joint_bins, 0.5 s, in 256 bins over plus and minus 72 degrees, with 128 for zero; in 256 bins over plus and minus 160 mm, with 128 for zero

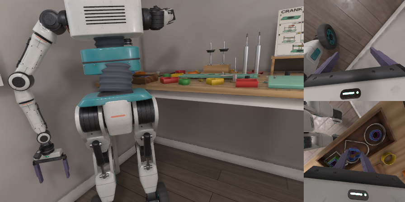R joints 105 33 -107 125 -85 76 0, 335 -101 901, 0 0 -100, 100 0 0, 47. L joints -6 40 -77 49 12 -9 69, 41 401 361, 0 0 -100, 0 100 0, 128. Torso joints 344. Base. Camera -868 -26 988, 95 -17 -26, -20 -98 -7

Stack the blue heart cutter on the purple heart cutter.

125 126 126 126 125 127 129 84 128 128 128 128 128 128 128 255 128 128 128 128
